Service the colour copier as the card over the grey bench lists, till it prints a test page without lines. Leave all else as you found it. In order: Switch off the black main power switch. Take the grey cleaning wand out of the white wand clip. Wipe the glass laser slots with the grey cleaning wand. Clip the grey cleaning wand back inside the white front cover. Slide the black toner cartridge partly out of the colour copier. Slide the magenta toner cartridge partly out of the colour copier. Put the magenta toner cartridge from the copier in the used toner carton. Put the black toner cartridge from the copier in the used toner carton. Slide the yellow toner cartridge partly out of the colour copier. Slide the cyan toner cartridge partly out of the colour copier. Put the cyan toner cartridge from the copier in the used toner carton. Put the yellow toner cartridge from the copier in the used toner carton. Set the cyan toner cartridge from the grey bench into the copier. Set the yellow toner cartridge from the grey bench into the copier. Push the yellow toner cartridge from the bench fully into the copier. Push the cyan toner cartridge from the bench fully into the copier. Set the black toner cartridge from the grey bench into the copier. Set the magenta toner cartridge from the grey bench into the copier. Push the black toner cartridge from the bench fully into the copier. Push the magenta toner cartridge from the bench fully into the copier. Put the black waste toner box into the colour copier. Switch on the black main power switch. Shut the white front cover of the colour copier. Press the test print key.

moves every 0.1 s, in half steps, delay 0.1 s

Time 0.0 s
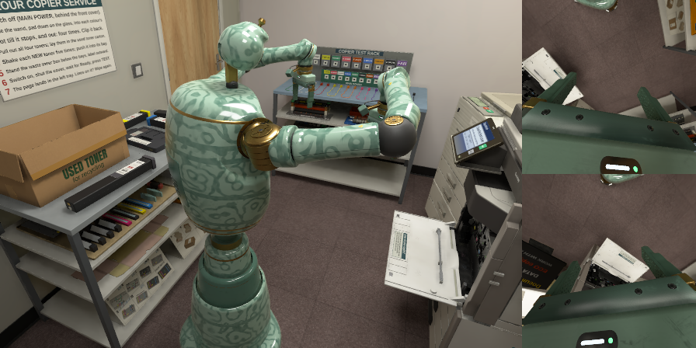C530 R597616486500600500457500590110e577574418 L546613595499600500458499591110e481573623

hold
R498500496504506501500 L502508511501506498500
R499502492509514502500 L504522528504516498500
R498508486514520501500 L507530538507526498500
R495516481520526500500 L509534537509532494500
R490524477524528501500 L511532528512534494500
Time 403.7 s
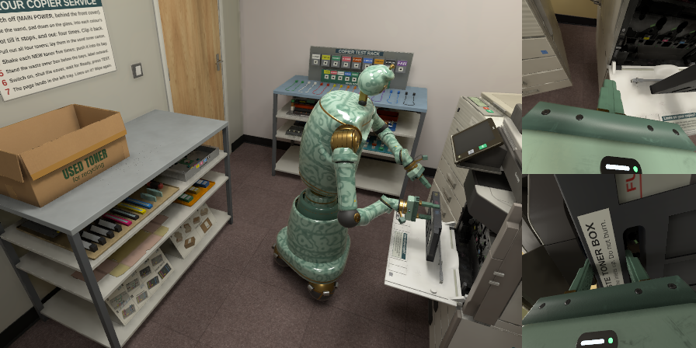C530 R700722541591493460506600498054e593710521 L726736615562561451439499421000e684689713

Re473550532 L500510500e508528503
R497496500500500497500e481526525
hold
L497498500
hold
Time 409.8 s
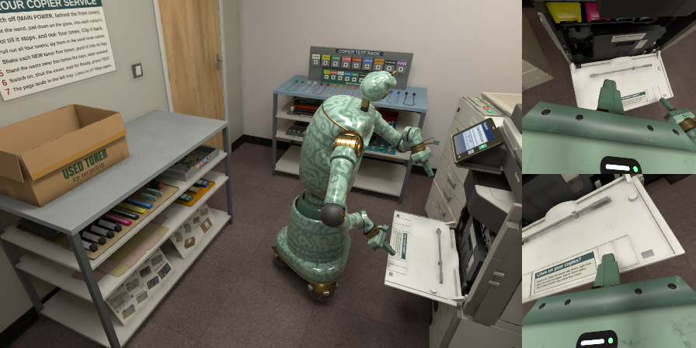C530 R650763520570565470453509412000e568687494 L704696582541576449425496434000e704694666

R454574508495492514500 L459410461496504499500e538406431
R475582506498496509500 L465406456495504496500e534386438
R498576499 L469408454495502496500e524382445
R520564490 L478410450494500495500e510396444
R534548485502500501500 L486412446492498494500e496416442
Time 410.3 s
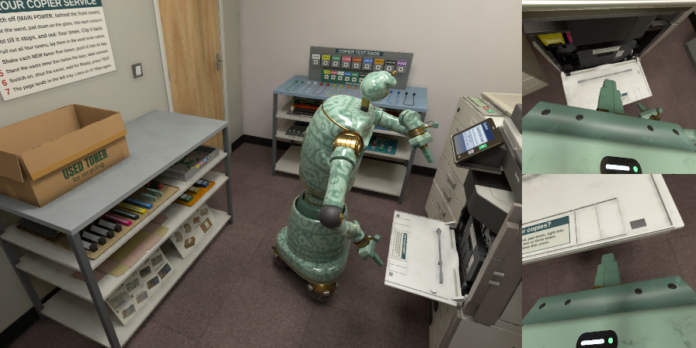C530 R641782520564571471459500409000e569693498 L693671571541573444423495437000e713667648

R534532485 L494412442490496493500e485430441
R523520490 L500410437492494491500e478438440
R511508496 L507414435493492490500e472448441
R503502500 L515420434493492490500e466460442
L524422433491492488500e466458452
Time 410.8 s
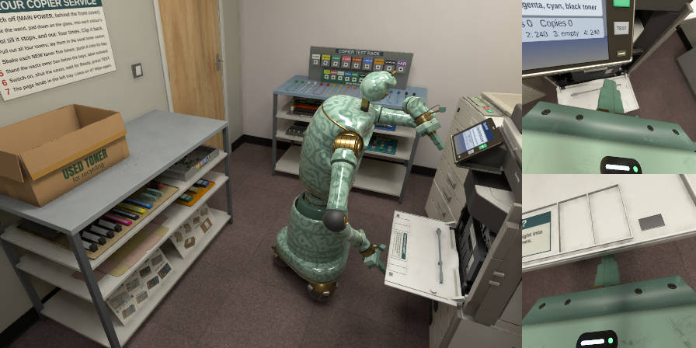C530 R647790517564571472459501409000e574699501 L692647554549566443425497433000e709647631

R500498500 L527428435492490487500e467454460
L526440447494492488500e471466465
L521460463496496492500
L512480481
hold
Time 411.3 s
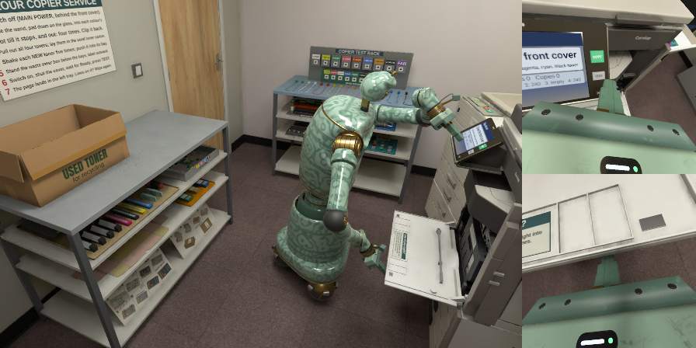C530 R648791517564572472459501409000e574699501 L698631539558559444430500428000e700637621

L499498502498500499500
L502500501
R500496500
R500472500
R500444500
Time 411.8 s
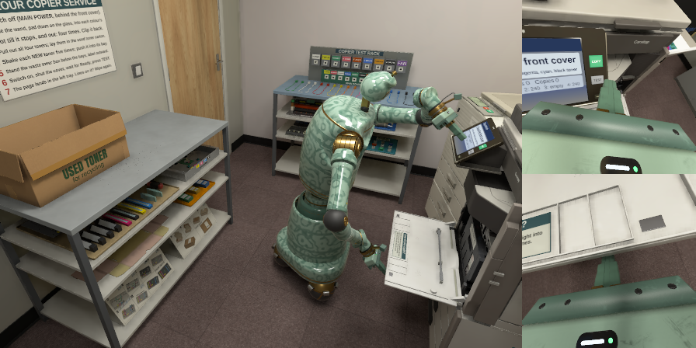C530 R648790517564572472459501409000e574699501 L699630538559558443430500428000e700637620

R503422500
R507408498500500497500
R518398493498500493500
R526400489494500491500e498450473
R535400487492500487500
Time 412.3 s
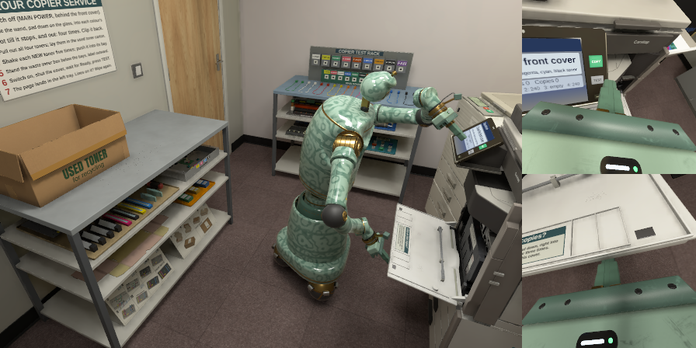C530 R648770517565571472459501409000e570687494 L699630538559558443430500428000e700637620

R543402483494500485500
R549406479493500482500
R555408477490500480500
R561412473490500480500
R565416471491500478500
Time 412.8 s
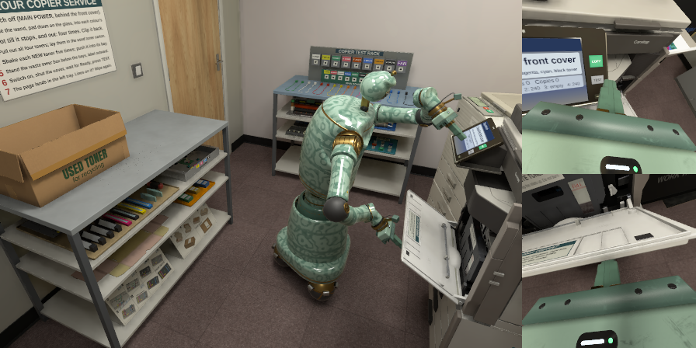C530 R658744513573560468459500409000e570677489 L699630538559558443430500428000e700637620

R571420469491500478500
R574428468491500478500
R579434465490500477500
R582442465490500480500
R585450461490500480500
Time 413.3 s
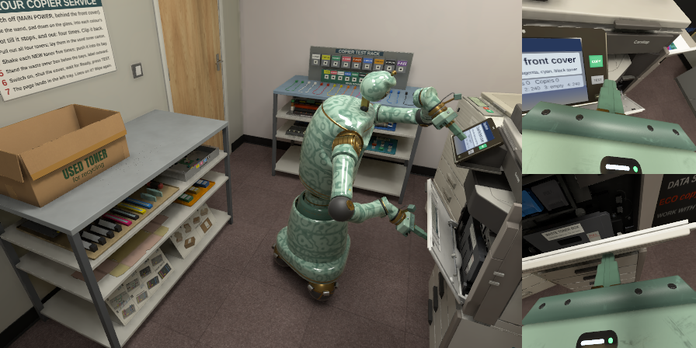C530 R677724505583542464460501408000e574676487 L699630538559558443430500428000e700637620

R586458463492500481500
R585466461494500485500e552520502
R581472463494500488500
R566482470496500492500
R549490479
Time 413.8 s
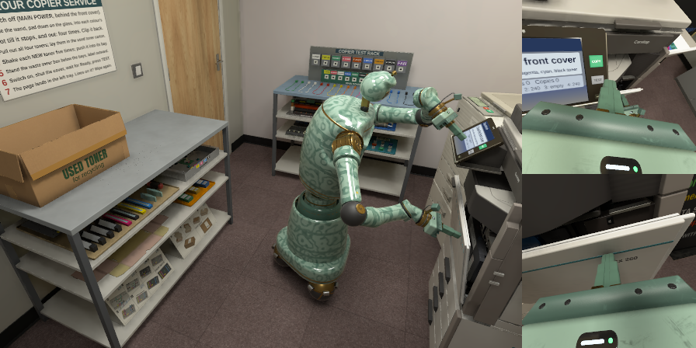C530 R700714494588527461460500408000e587682488 L699630538559558443431500428000e700637620

R538494483500500497500
R534496485
R528498489
R523498490
R500500500500500500510
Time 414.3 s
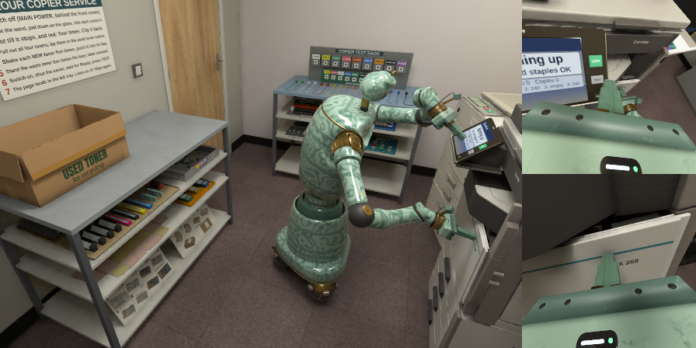C530 R710712490589524461460500408000e594684489 L698630538559557443430500428000e700637620

R500504500500500500505
hold
hold
hold
R499500502
R476498509
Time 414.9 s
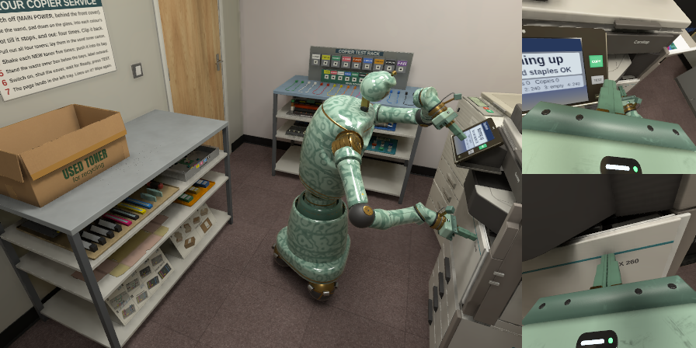C530 R710712490589524461460500408000e594684489 L699630538559558443430500428000e700637620

R447496517502498501540
R421500518502494504540
R406506511501492508540
R399514504503488512540
R398520498506486515538
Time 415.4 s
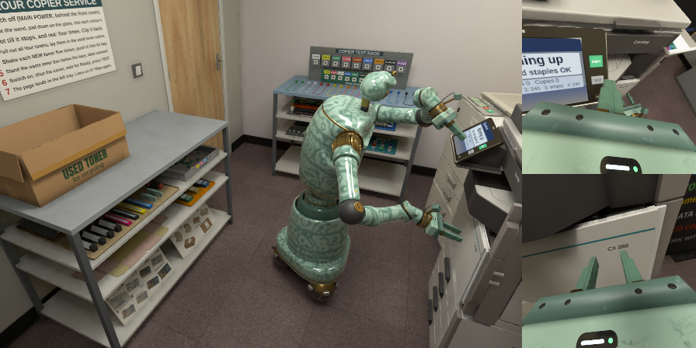C530 R694713493589527465463500407042e581677486 L699630538559558443430500428000e700637620

R399522494505486516500
R401522495505486516500
R421518495505488514500
R442512496503492510500
R471506498
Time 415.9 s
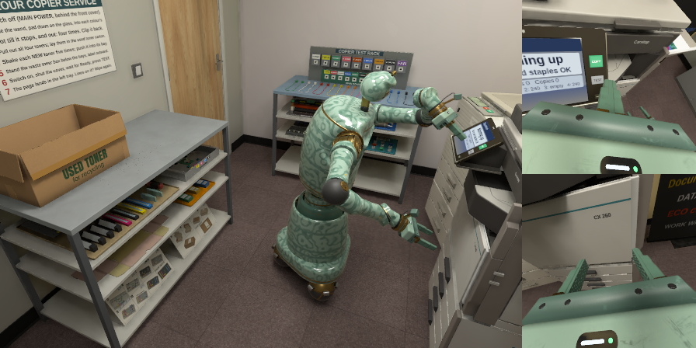C530 R669718492588541477475500403080e565654485 L699630538559558443430500428000e700637620

R492502501
R497500500502500501500
R499500502
hold
hold
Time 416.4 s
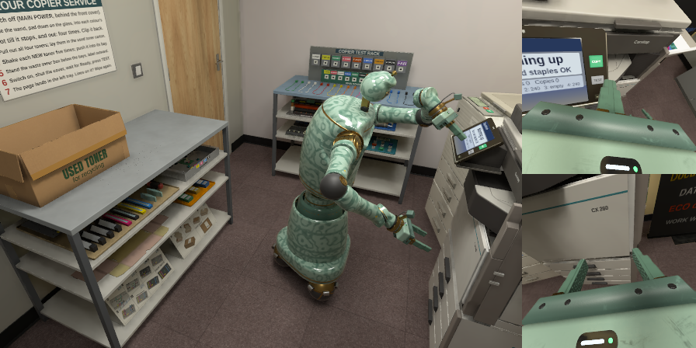C530 R665719492588543479476501403080e563650485 L699630538559558443430500428000e700637620

hold
hold
hold
hold
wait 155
L511514496
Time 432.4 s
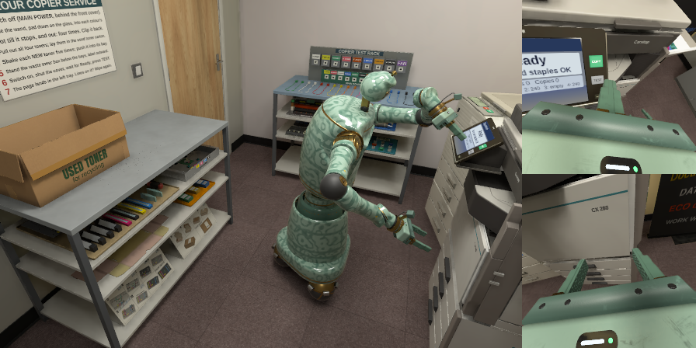C530 R666719492588543479476501403080e563650485 L699630538559558443430500428000e700637620

L526532489
L535544487
L536544485
L527534488
L519524492
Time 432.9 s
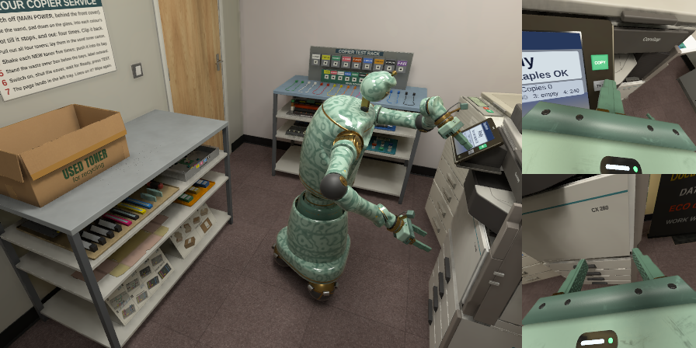C530 R666719492588543479476501403080e563650485 L706639534559558443430500428000e701644621

L512514497
L508510499
L508510499
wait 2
L506506499
L495494504
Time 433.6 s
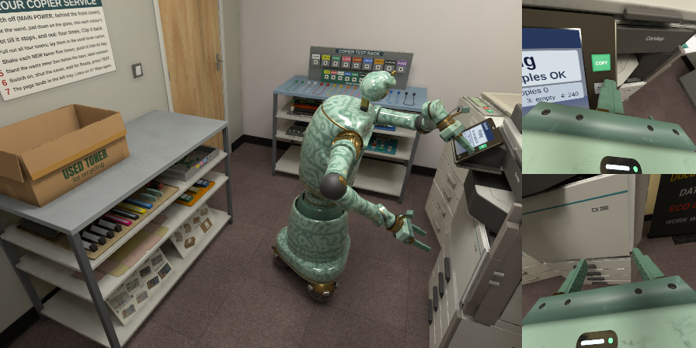C530 R665719492588543479476501403080e563650485 L708641534559557443430500428000e702647622

L483478509
L466458515
L455446519
L462454517
L476470512
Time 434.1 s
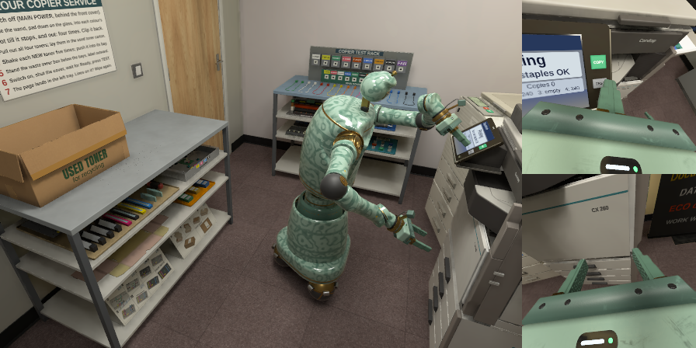C530 R666719492588543479476501403080e563650485 L702634537559557443430500428000e701640621

L488484506
hold
hold
L499500502
hold
hold
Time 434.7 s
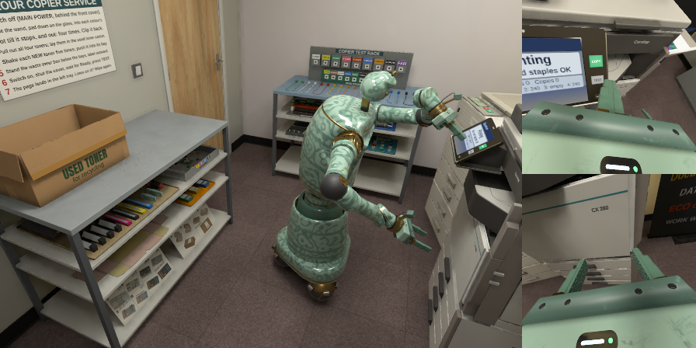C530 R666719492588543479476501403080e563650485 L699630538559558443430500428000e700637620

L509496527495502496540e518520519
L522494557489504492540e539530547
L536494578485508486540e553538573
L545494587486508485540e553548583
L552496590487508488540e546558588
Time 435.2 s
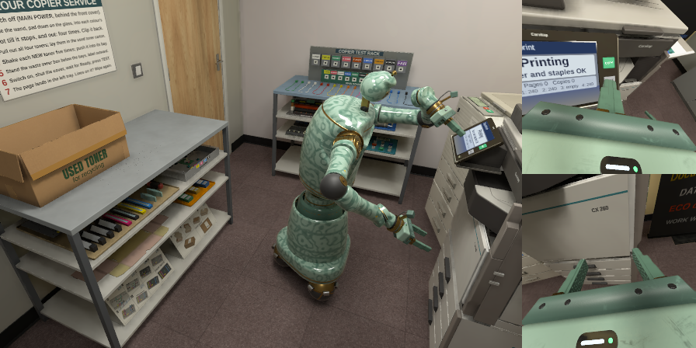C530 R666719492588543479477501403080e563650485 L703629548560550437428500431000e707642630

L558494589487508488540e537562591
L561496589487508488540e527564593
L562500587488506489500e519564595
L562502587488504489500e509564594
L560504586488502489500e499566594
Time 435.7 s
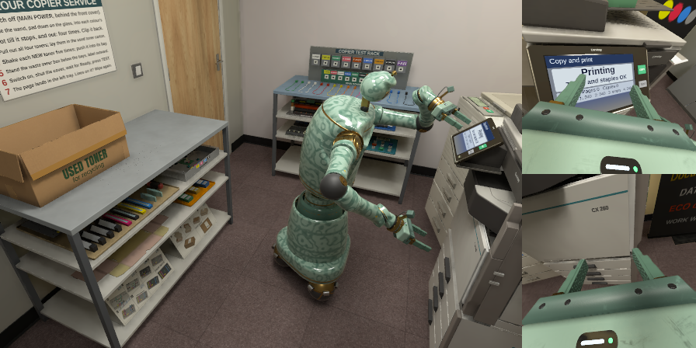C530 R666719492588543479477501403080e563650485 L719628572560534428423500436080e716659654

L560508586487502490500e489566594
L559512585489500492500e480566593
L556520588488496489500e470568593
L551524589487494488500e458568591
L548530589486492489500e446570587
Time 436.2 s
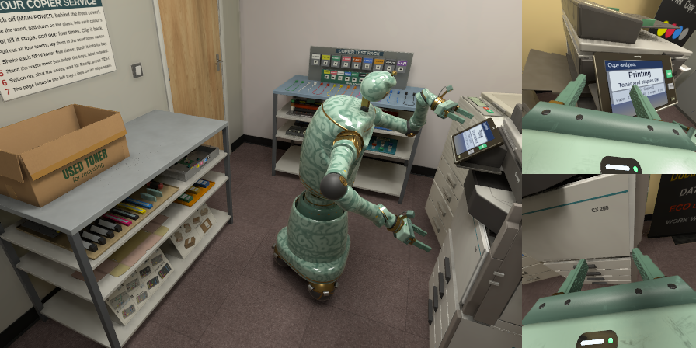C530 R666719492588543479477501403080e563650485 L735631596562520424422500437080e712677680

L542536590486490489500e434572580
L533544588487486488500e421576571
L526548585485482486500e411574558
L516542568488484489500e421562538
L508530546493488492500
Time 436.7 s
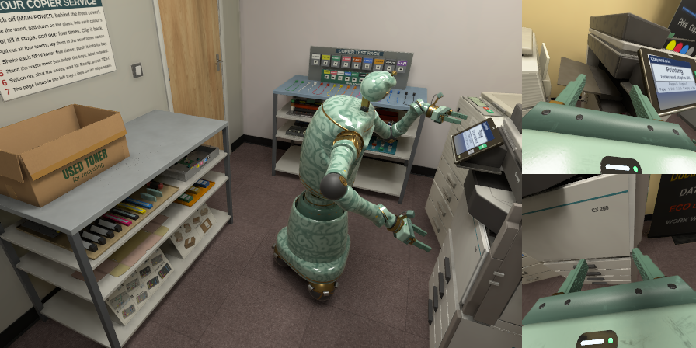C530 R666719492588543479477501403080e563650485 L746642620571503430430499429080e693697702

L504518521495494496500
L501506506
hold
hold
hold
hold
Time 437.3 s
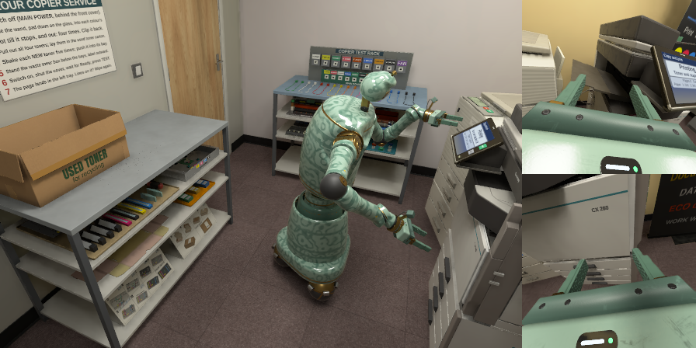C530 R666719492588543479476501403080e563650485 L747646626575497433433499425080e685703705

L498500499
L498500496
hold
hold
L499498502
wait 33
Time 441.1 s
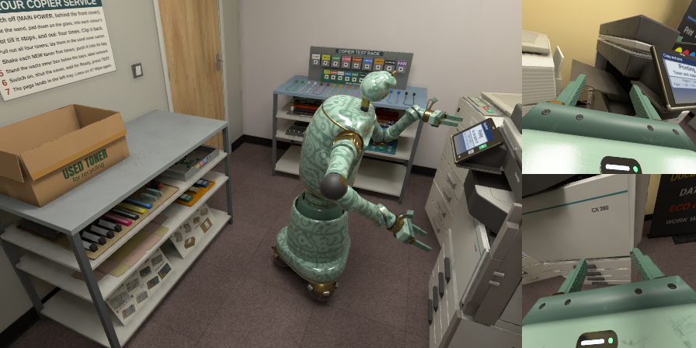C530 R666719492588543479476501403080e563650485 L747646626575497433433499425080e685703704

hold
hold
hold
hold
hold
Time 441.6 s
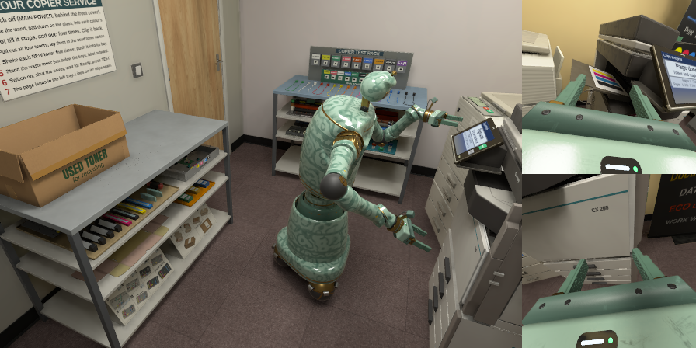C530 R666719492588543479476501403080e563650485 L747646626575497433433499425080e685703704

hold
hold
hold
hold
hold
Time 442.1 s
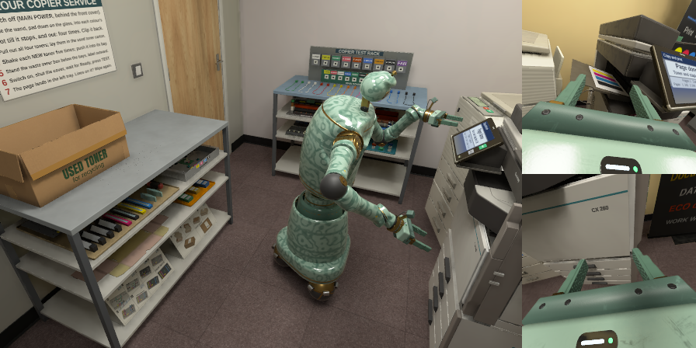C530 R666719492588543479476501403080e563650485 L747646626575497433433499425080e685703704

hold
hold
hold
hold
hold
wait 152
done
